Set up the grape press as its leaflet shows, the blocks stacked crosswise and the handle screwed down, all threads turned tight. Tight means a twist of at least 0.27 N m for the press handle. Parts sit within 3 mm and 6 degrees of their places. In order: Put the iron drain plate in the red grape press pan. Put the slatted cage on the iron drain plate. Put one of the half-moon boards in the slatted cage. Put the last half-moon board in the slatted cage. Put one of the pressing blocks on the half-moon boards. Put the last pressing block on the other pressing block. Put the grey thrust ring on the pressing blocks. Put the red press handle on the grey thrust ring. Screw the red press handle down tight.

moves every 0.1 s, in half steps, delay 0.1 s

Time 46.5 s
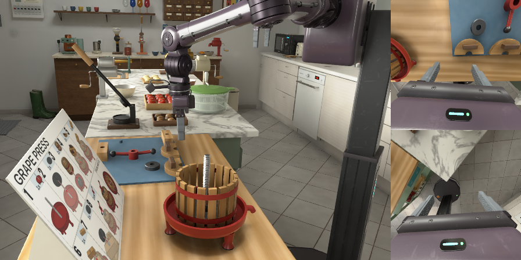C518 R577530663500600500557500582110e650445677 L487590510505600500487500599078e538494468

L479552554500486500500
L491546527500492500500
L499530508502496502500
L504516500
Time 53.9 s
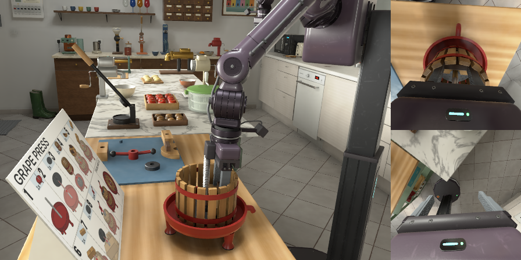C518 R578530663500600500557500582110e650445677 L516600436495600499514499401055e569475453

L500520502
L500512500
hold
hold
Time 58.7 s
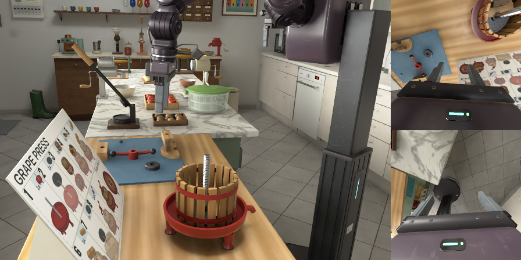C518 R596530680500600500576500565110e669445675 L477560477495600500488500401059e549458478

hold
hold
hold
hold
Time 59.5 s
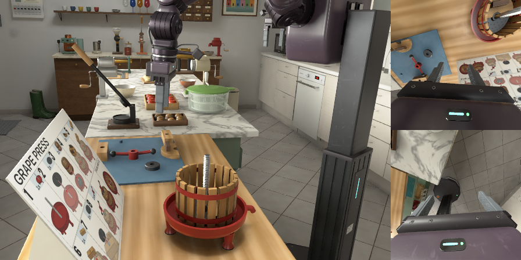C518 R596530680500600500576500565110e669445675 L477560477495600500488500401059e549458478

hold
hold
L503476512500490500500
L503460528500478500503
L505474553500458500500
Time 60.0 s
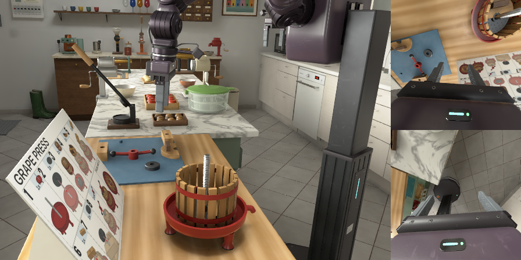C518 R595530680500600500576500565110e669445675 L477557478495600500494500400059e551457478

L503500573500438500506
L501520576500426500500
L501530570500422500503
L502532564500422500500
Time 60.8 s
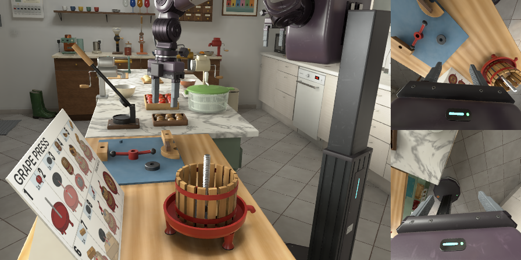C518 R596530680500600500576500565110e669445675 L477565507497600495585500447073e538468478

L503526555500420500500
L503526553500422500500e458518520
L503526551500422500505
L505526553500420500500
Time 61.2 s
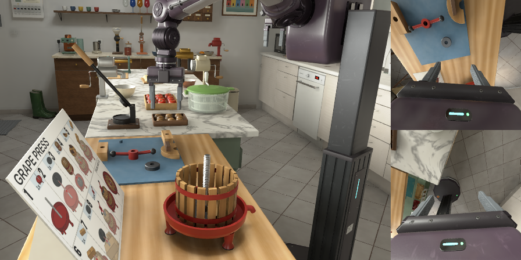C518 R596530680500600500576500565110e669445675 L477571518501600495600499504078e530473482

L505526555500422502500
L505528555500422502500
L503528555500422500500
L503528557500422500500
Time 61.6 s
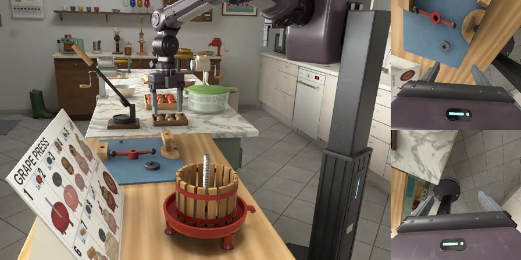C518 R596530680500600500576500565110e670445675 L477578531503600496580500560078e522480487

L502530558500420500500
L502536558500420500500
L504542561500422502500
L504550561500426502500
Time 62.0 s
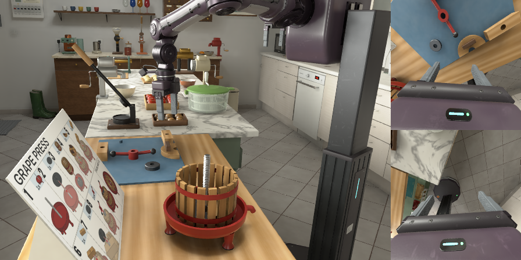C518 R596530680500600500576500565110e670445675 L477586544506600498532500595078e514487493

L503556555502430500500
L502554538502446500500
L502548522500466502500
L503534510500484502500
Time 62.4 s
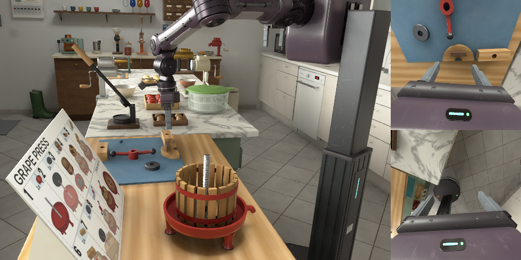C518 R596530680500600500576500565110e670445675 L477598554506600501486500599078e509494500

L506518503
L504504500
L502500500500500500500
L502498500
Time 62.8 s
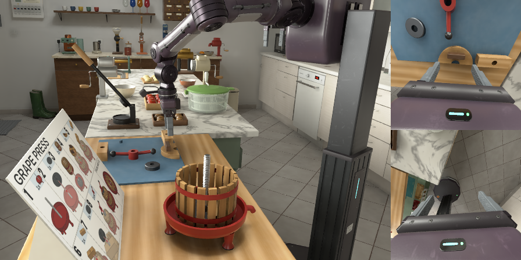C518 R596530680500600500576500565110e670445675 L477602555505600501482500598078e509495501

hold
L502502500
L504522500
L506544501
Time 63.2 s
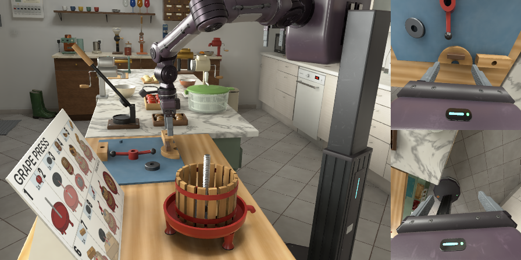C518 R596530680500600500576500565110e670445675 L477603555505600501482500598078e508496501

L504552498
L504550498
L502538500
L502526500
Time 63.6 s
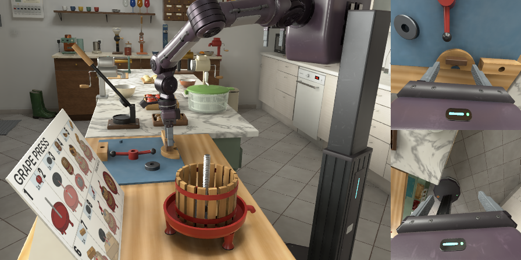C518 R596530680500600500576500565110e670445675 L477614555506600501482500598078e507501505

L504514500502498502500
hold
hold
L502498498500500500463
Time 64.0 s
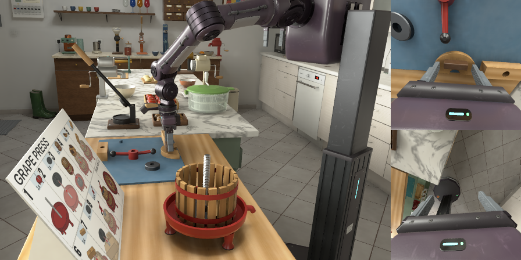C518 R596530680500600500576500565110e670445675 L477617555505600502481499598078e507502505

hold
hold
hold
hold
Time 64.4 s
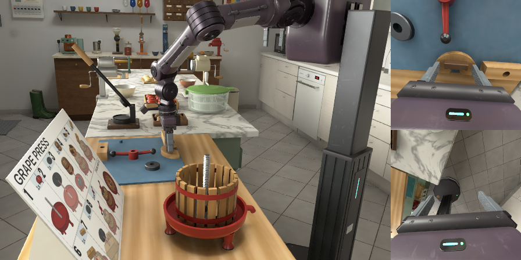C518 R596530680500600500576500565110e670445675 L477617555505600501481500598067e507502505

hold
hold
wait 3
L502466500
L502436496
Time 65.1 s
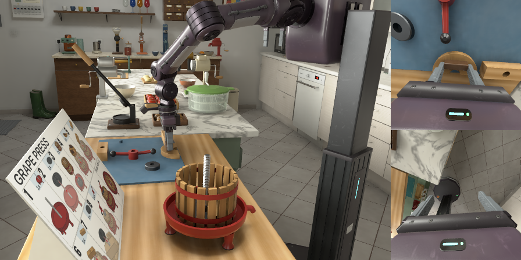C518 R596530680500600500576500565110e670445675 L477616555505600501481500598055e507500504

L506416474
L513410449500502498500
L516418419500502496500
L518430399e552438443
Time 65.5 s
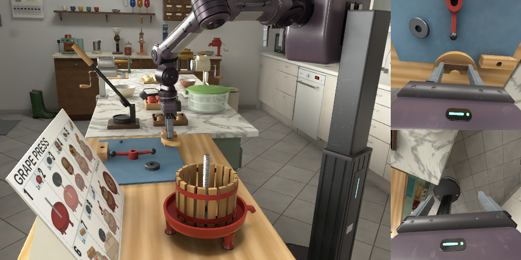C518 R596530680500600500576500565110e670445675 L478598548505600502482499598055e514487494

L519442389500500496500
L521448385501500494500
L521452381501502494500
L521454383501502494500
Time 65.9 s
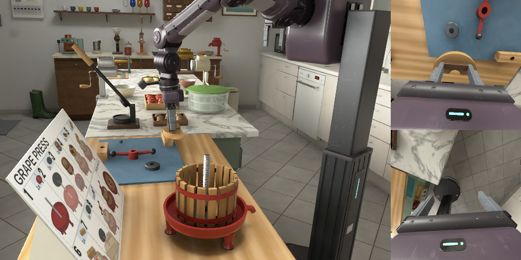C518 R596530679500600500576500565110e670445675 L482586523509600502482499598055e528474483

L521456383501502494500
L521456381501502494500e546466484
L521454381499500494500
L521454381499500494500
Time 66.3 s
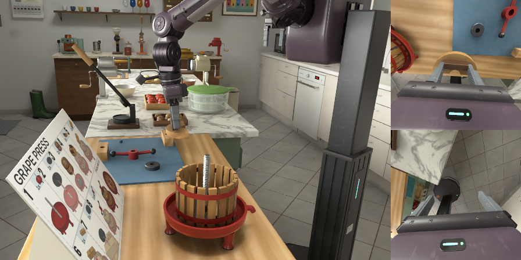C518 R596530680500600500576500565110e669445675 L487577497513599503484499599055e539465479

L521456381501502494500
L521456381501502494500
L521454383501502494500
L521456383
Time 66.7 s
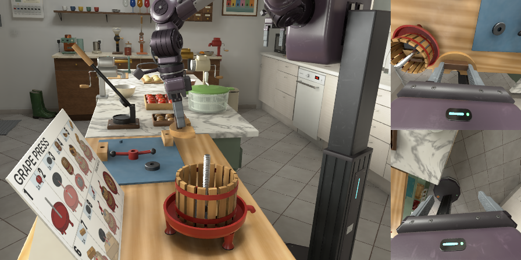C518 R596530680500600500576500565110e669445675 L491567471518598503485500599055e542458481

L519460381498500496500
L522468380498502496500
L521486387498502496500
L517506403
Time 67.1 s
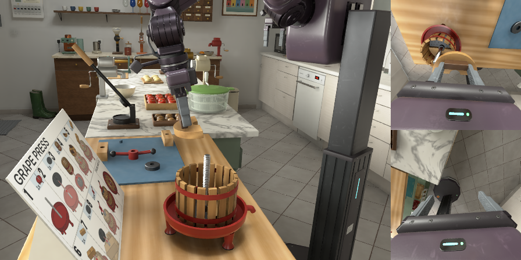C518 R596530680500600500576500565110e669445675 L495559445521598503486500599055e537459483

L512536439
L507560471
L505564492500500500500
L504554500
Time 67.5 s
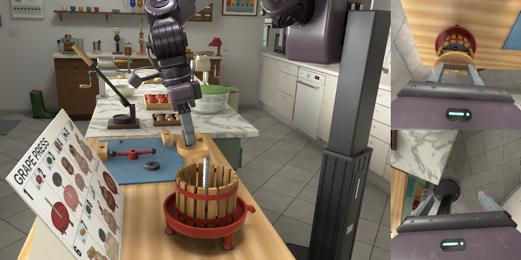C518 R596530679500600500576500565110e669445675 L497569433522597503486500599055e532469482

L502536502
L502518502
L504506500
hold
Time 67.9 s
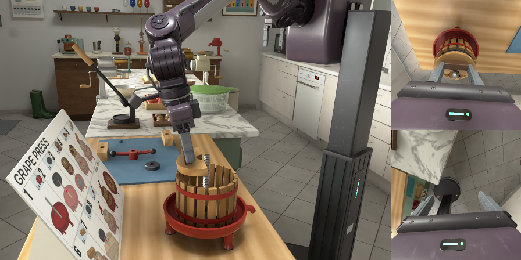C518 R596530680500600500576500565110e670445675 L497576433522597503486500599055e531472481

hold
hold
L512508501
L520518504500498500500
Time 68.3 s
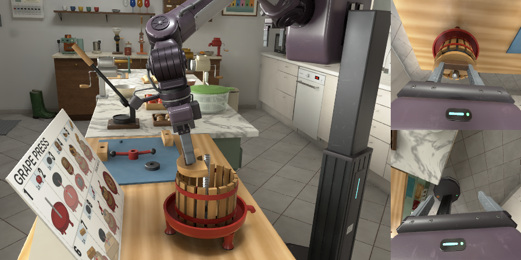C518 R596530680500600500576500565110e669445675 L498577433522597503486500599055e532473481

L516522504
L508520501
L504520500
L504522500498500502500
